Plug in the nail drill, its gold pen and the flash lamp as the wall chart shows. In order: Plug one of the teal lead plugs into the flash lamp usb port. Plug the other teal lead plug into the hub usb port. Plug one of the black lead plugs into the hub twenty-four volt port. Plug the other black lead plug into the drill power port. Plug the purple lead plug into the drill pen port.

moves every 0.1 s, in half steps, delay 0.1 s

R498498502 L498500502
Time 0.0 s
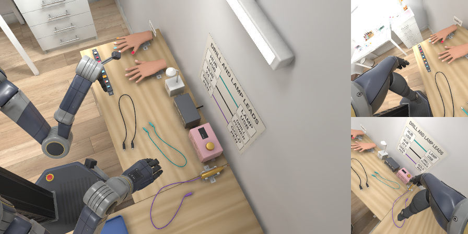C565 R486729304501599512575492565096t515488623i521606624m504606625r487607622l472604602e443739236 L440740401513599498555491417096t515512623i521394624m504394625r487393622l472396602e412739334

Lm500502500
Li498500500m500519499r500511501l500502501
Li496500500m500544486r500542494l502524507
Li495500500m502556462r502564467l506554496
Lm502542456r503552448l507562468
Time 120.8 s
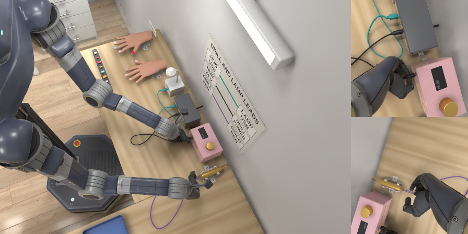C565 R541792313522565573530567432011t518528606i517566608m507543574r490540566l479539559e444755300 L537808362569564466530432433000t517461606i518441608m507455563r490457556l478458551e438750389

Rt500501500i500499500 Lt502489493i502511493m500501503r500500502l500501501
Lt501502498i500501497m500502507r500501504l501502505
Lt500510501i499493500m500501507r500501506
Lt500510500i499492500m500501508r500501504l501502507
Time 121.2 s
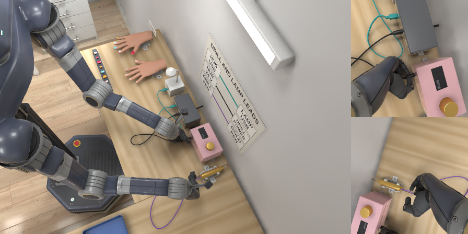C565 R541792313522565573530567432010t518529606i517565608m507543574r490540566l479539559e444755300 L537808362569564466530432433000t517463605i518440607m507456567r490458559l479460554e438750389

Lt500511502i499492501m500501504l500501504
Lt500505501i499497501m500500504r500500502l500500503
Lr500500502
Li500501500r500500502
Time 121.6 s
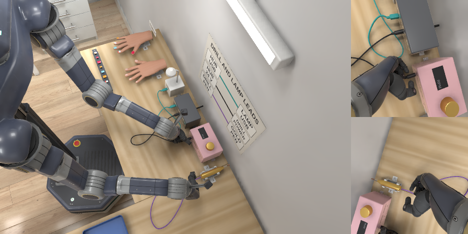C565 R541792313522565573530567432010t518529606i517565608m507543574r490540566l479539559e443754300 L536808361569564466530432433014t517474607i517432608m507457573r490459563l478461559e438750389

Lr500500502
R498498502498500500500
R493500496495500497500 Lr500501501
R487502493489500493500 L495496503r500501501
R479502485480500489500 L488490506
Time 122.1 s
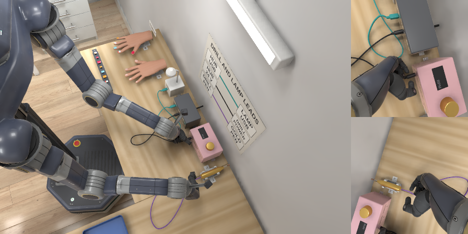C565 R541792313522566572530566431010t518529606i517565608m507543574r490540566l479539559e443755300 L536808362569564466530432433014t517474607i517433608m507457574r490459565l478461559e438750389

R472502479474500486500 L477480511t500499500
R468504477471502485500 L464470523500504498500t500497499i500503499m500500499r500500499l500500499
R466506476467502482500 L455466535503508497500t500500499i500501500m499500500r500500501l501500500
R466508476467500482500 L449466552503516495500t500498499i500502499m500500499r500500499
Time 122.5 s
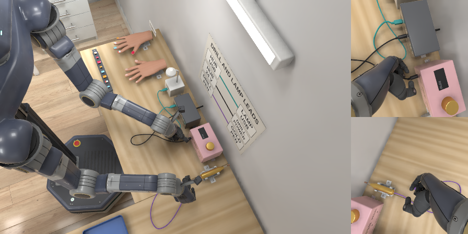C565 R536794307529575559535549420010t518529606i517565608m507543574r490540566l479539559e433759302 L532804364569563465528432432013t517473607i517433608m507457574r490460566l478461559e433753392

R467508474467500482500 L448468568506526493500t500500501i500499500m500500501r500500501l500500501
R469506475467502482500 L446480576508532492500t500500501
R468508477469502483500 L444492576508532490500
R470518477471502485500 L447502570508530490500
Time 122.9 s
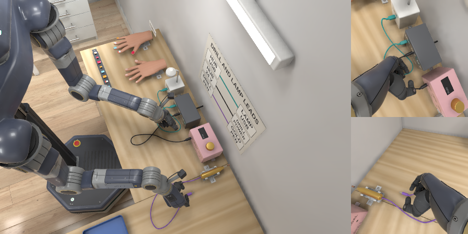C565 R530796300541583538540522411010t518529606i517565608m507543574r490540566l479539559e420762305 L520798377565562456513434426012t517472607i517434607m506457574r490460566l478461560e418761404

R474528480474500486500 L455508562506526491500
R484532490486500491500 L468508544504520493500
R493530496 L479506528503512495500
R498518500 L491504514
